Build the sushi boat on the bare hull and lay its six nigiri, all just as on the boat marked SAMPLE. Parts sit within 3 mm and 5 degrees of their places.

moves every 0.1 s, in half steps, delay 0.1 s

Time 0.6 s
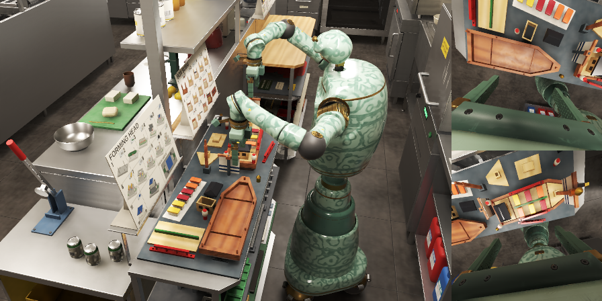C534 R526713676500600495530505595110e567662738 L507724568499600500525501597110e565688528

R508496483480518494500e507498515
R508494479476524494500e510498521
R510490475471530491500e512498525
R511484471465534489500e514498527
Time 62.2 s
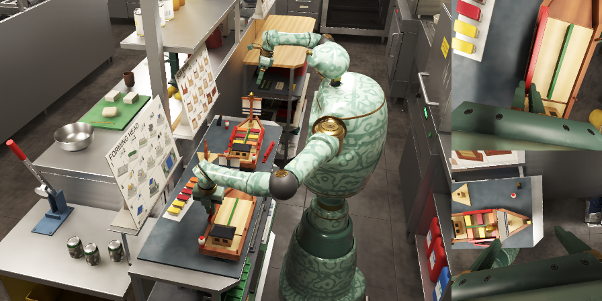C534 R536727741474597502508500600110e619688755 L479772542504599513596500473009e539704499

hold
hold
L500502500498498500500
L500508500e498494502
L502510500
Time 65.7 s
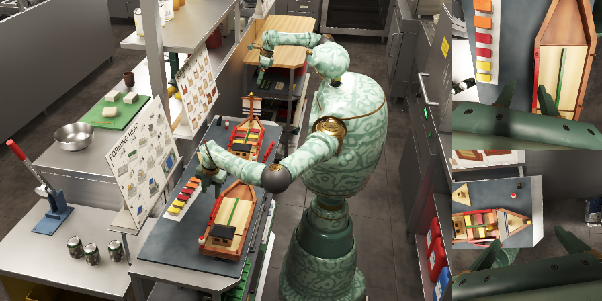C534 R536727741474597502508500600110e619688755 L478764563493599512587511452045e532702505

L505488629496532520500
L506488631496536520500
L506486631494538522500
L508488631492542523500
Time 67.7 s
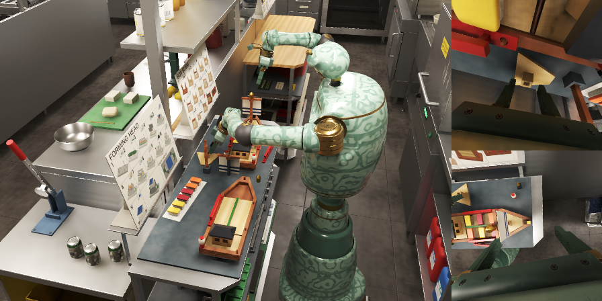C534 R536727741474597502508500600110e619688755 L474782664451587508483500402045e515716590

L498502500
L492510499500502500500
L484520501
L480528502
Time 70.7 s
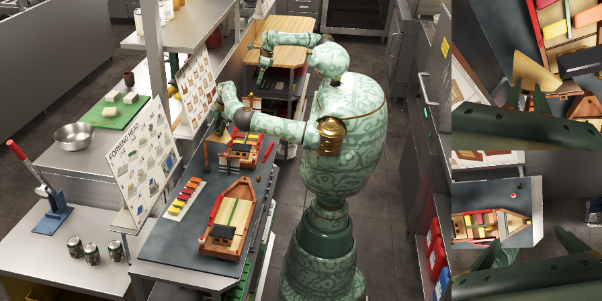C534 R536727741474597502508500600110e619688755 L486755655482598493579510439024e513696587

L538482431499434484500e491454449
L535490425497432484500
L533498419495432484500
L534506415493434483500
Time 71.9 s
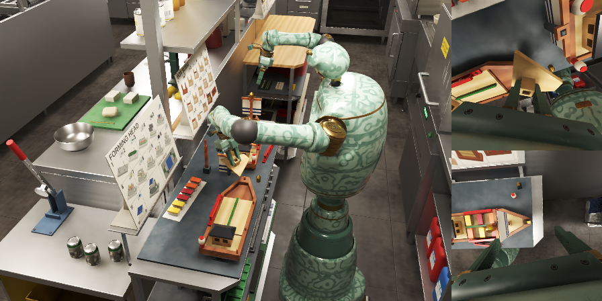C534 R536727741474597502508500600110e619688755 L505762600532594487566487574024e513687541

L515546417473442486500e511542443
L512542439477452488500e507534465
L507538466481466492500e501530486
L503528486488480495500
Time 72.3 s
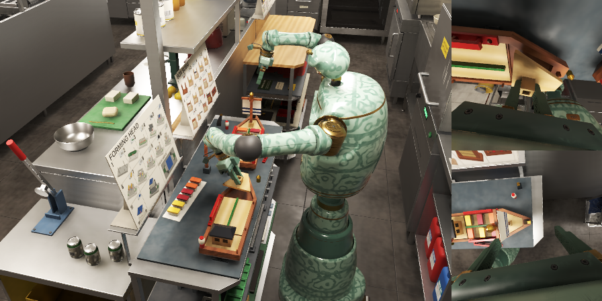C534 R536727741474597502508500600110e619688755 L508772584546588488531497595024e514695533

L502514496494492497500
hold
hold
hold
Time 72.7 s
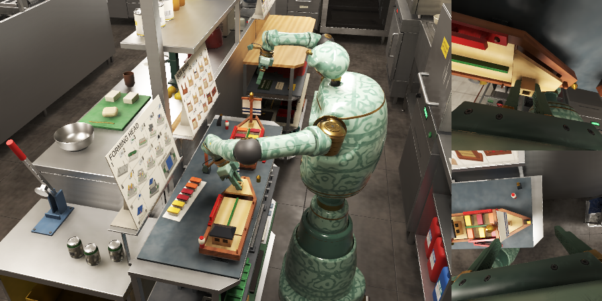C534 R536727741474597502508500600110e619688755 L508775583549586487525500597024e514696533

L500500500
L502506498
L504510498
L504510498
L502508500500500502500
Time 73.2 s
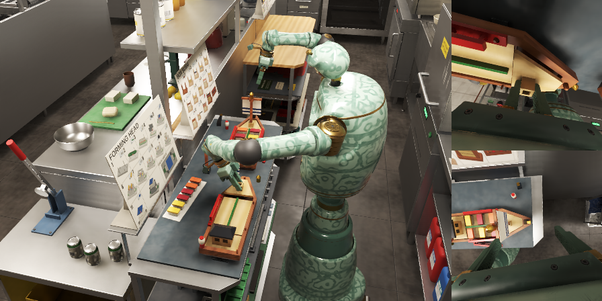C534 R536727741474597502508500600110e619688755 L508776583549586487525500597024e514697533

L500508500
L500510500
L500510500
L500510500
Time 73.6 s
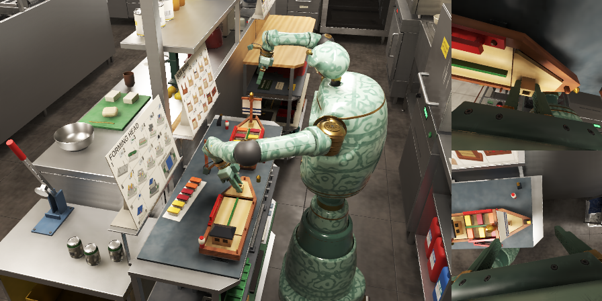C534 R536727741474597502508500600110e619688755 L508778583548587487525501597024e513698533

L502510498
L502510498
L500508500
L500508500
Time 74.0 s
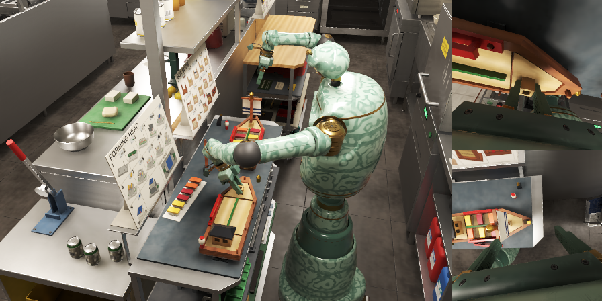C534 R536727741474597502508500600110e619688755 L509780583548587487525501597024e513699533

L500506500
hold
hold
hold
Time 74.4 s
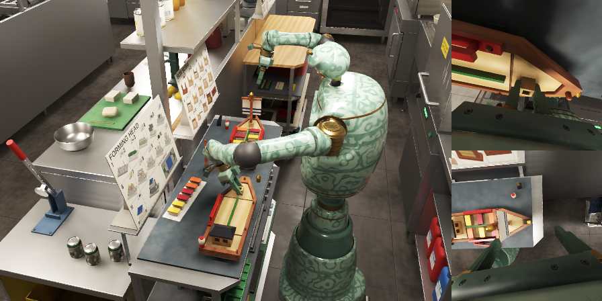C534 R536727741474597502508500600110e619688755 L508781583547587487525500597024e513700534

L500500500500500500500
hold
hold
L500500500
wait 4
L500500500500500500510
hold
hold
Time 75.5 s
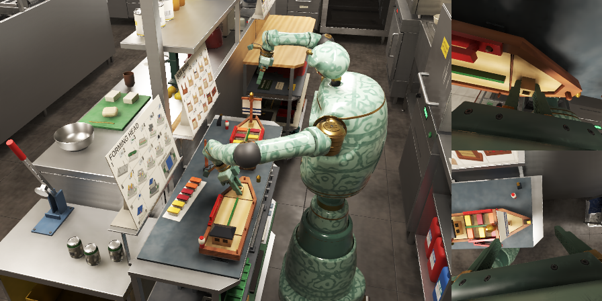C534 R536727741474597502508500600110e619688755 L508781583547587487525500597035e513700534

hold
L500496500
L492478501
L481460506502502500500
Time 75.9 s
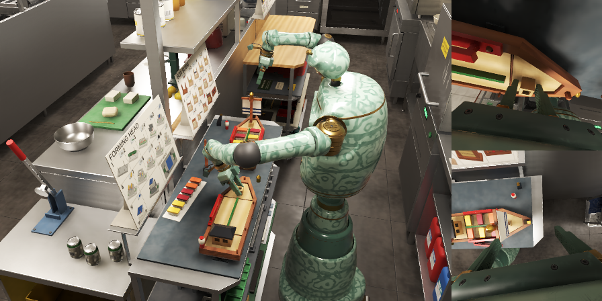C534 R536727741474597502508500600110e619688755 L508780583547587487525500597034e513699534

L484450527508512503500
L500450548516526505500
L530464573521538508500
L558480590525546508500
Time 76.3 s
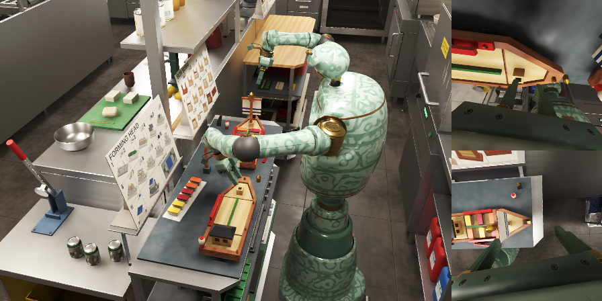C534 R536727741474597502508500600110e619687755 L508770593542590489542492590034e512694537

L574492593525550510500
L582498594525554510500
L582502592525556510500
L581504588525558512500
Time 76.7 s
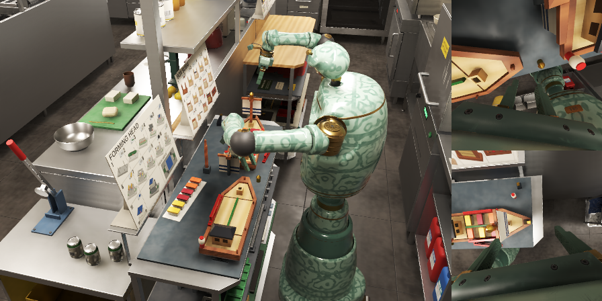C534 R536727741474597502508500600110e619687755 L522769611532594490571483569034e510695545

L575508585523560512500
L567514584521560512500
L556518587521562514500
L544520592519562516500
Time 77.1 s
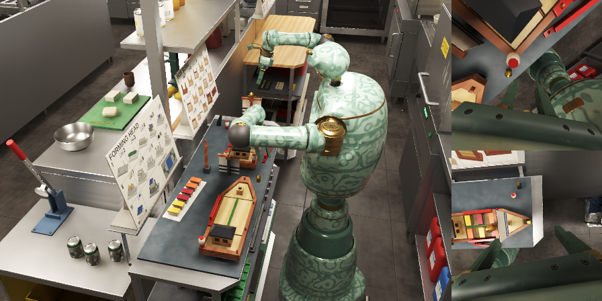C534 R536727741474597502508500600110e619687755 L537771629520598493595483528034e508699563

L531524601515560515500
L519528606513558515500
L508526595511550513500
L499522582509540511500
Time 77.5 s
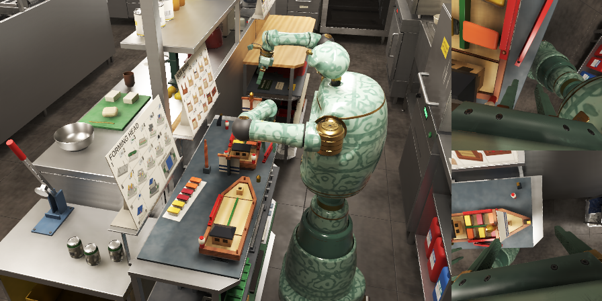C534 R536727741474597502508500600110e619687755 L543777651507600497598493483034e512706585

L492516562507530511500
L492510543505522509500
L494506524
hold
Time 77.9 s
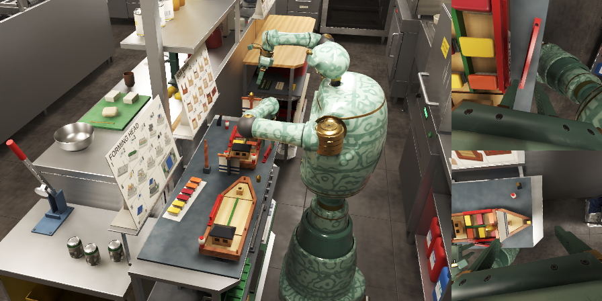C534 R536727741474597502508500600110e619687755 L542780664500600500593500463034e517711597

hold
hold
L500514500500500500491
L500530502
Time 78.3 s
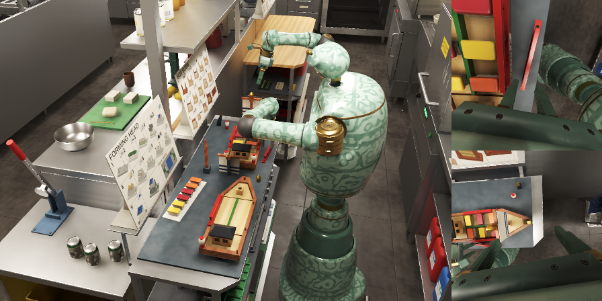C534 R536727741474597502508500600110e619688755 L542780664500600500593500463034e517711597

L500540502
L500542500
L500534498
L500524498
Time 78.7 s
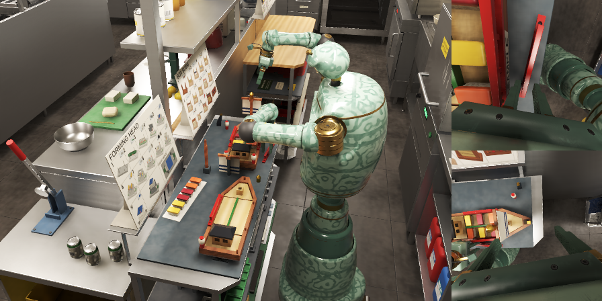C534 R536727741474597502508500600110e619688755 L542790664500600500593500463025e518718597

L500512500
hold
hold
hold
L500498498500500500475
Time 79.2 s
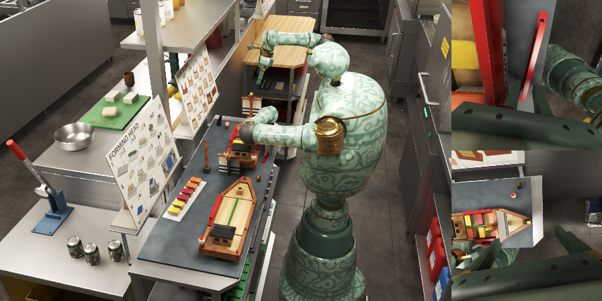C534 R536727741474597502508500600110e619688755 L542791664500600500593500463025e519719597

hold
hold
L502500500
hold
hold
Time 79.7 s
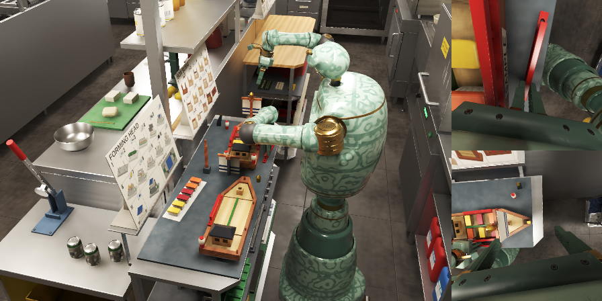C534 R536727741474597502508500600110e619688755 L542791664500600500593500463009e519719597

L501492494
L499478488
L499468468e483482470
L500464438500498498500
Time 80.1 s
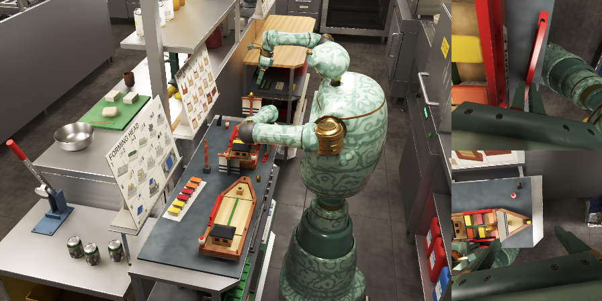C534 R536727741474597502508500600110e619687755 L542787661500600500593500463009e517716594

L496462409500496498500
L490462391498494498500
L480464382498494498500
L473466379498492498500
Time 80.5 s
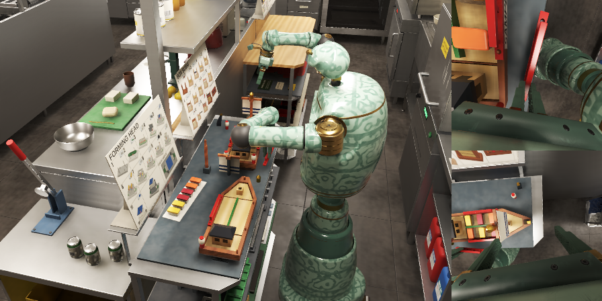C534 R536727741474597502508500600110e619687755 L539779639501600501594500466009e509709574

L467466377498492498500e492476369
L461470378498494498500
L457474380498496498500
L457478380496496500500
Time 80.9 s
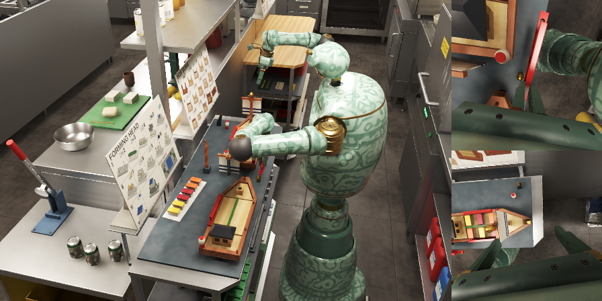C534 R536727741474597502508500600110e619688755 L532774616502600502595499470009e509705552

L457482380
L459484378498496500500
L463486376
L467490377498498502500
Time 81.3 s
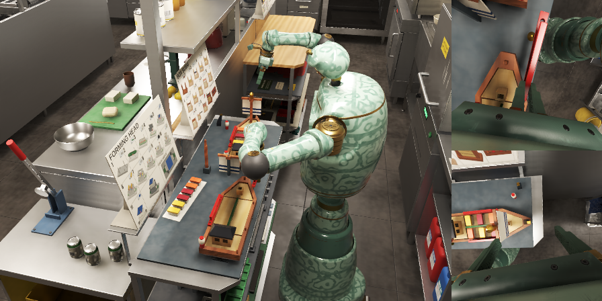C534 R536727741474597502508500600110e619688755 L522769587502600501596498473009e523702515

L471492375
L473492371498498502500
L475494373
L479498376
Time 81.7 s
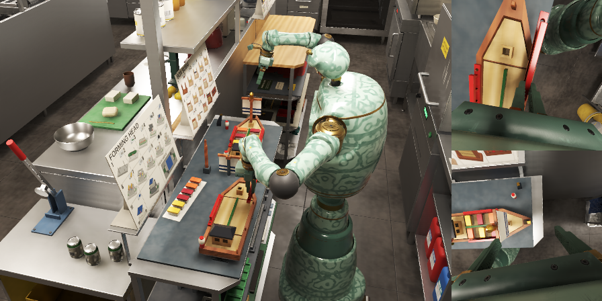C534 R536727741474597502508500600110e619688755 L516768560501600501597499474009e546703494

L484502386498500502500
L487504400
L491510425498498502500
L496520453
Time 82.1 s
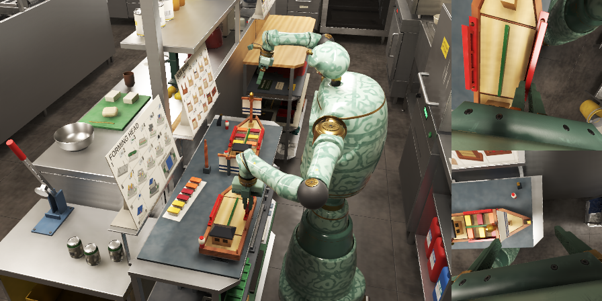C534 R536727741474597502508500600110e619688755 L514768541500600500597500474009e560704488

L498520480
L499512492
L500502498
hold
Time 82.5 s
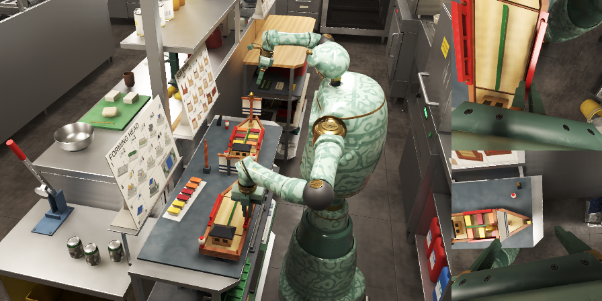C534 R536727741474597502508500600110e619687755 L513772536500600500597500475009e564704486

hold
L500502500
L500506500
L502510498
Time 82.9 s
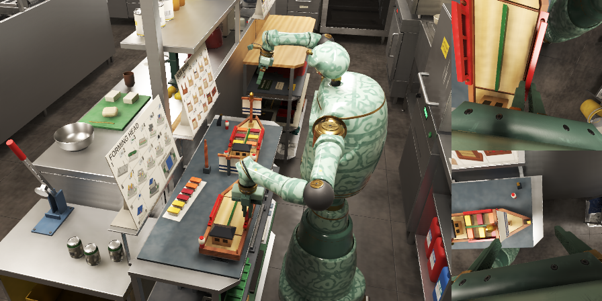C534 R536727741474597502508500600110e619687755 L513772536500600500597500475009e564704486

L502510498
L500510500
L500510500
L502510500
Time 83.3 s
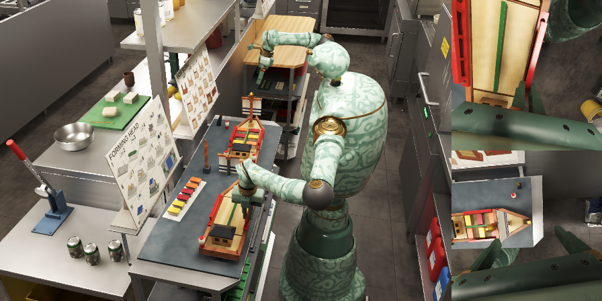C534 R536727741474597502508500600110e619687755 L513774536500600500597500475009e564704486

L502510500
L500510500
L500510500
L500508500
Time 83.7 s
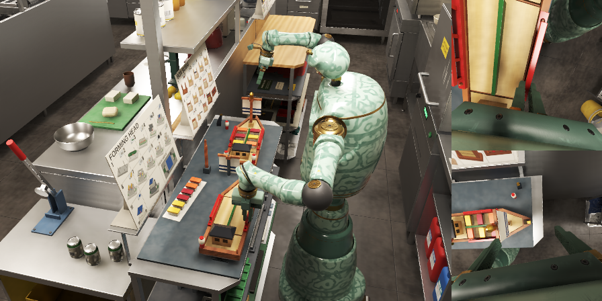C534 R536727741474597502508500600110e619687755 L513777536500600500597500475009e563705486

hold
hold
L500500500
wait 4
R500500500500500500460 L500500500500500500515
R500500500500500500460
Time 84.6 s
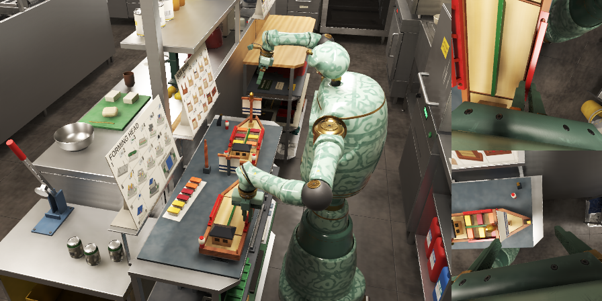C534 R536727741474597502508500600110e619687755 L513777536500600500597500475010e563705487

R500498500500500500460
R500498500500500500462
hold
hold
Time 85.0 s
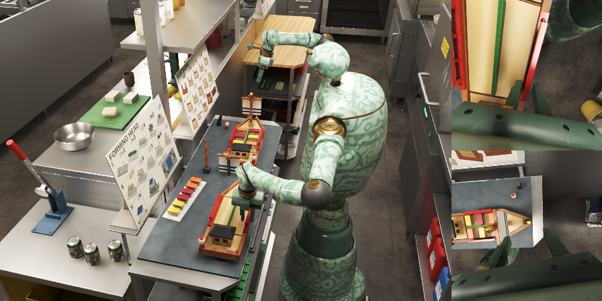C534 R536727741474597502508500600043e619687755 L513777536500600500597500475024e563705487

hold
hold
R494508499 L500488500
R480524502500498504500 L502464500
R461544505499496506500 L496442504500492500500
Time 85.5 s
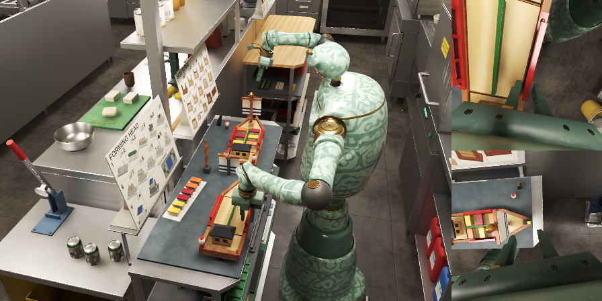C534 R535728741474597502508500600043e618687755 L513776536500600500597500475024e563705487

R446562503499496506500 L481426512500476500500
R433574504499496508500 L462418523502458500500
R427582506499496510500 L445418533502442500500
R427584506499496510500 L438424539504434500500
